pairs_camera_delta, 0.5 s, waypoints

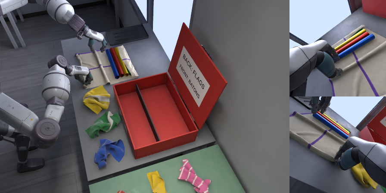R -393 -95 1652, 1 62 78, 94 -27 20, 0, tips 21 54 151, 30 69 154, 6 67 152. L -324 -321 1747, -8 63 77, -95 20 -26, 35, tips 21 -30 153, 30 -86 154, 6 -86 155. Base. Camera 1254, 0 -63 -78

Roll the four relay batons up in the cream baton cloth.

R: position x=+0 y=+0 z=+0 thumb thumb_x=+3 thumb_y=+21 thumb_z=-9 index index_x=-1 index_y=-19 index_z=-8 middle middle_x=+0 middle_y=-3 middle_z=-1 | L: position x=+75 y=+2 z=-10 rotation rx=-0.7 ry=-1.3 rz=+1.1 grip=+1 thumb thumb_x=+0 thumb_y=+0 thumb_z=+0 index index_x=+0 index_y=+1 index_z=+0 middle middle_x=+0 middle_y=+0 middle_z=+0 | base forward=+0 left=+0 turn_left=+0.0
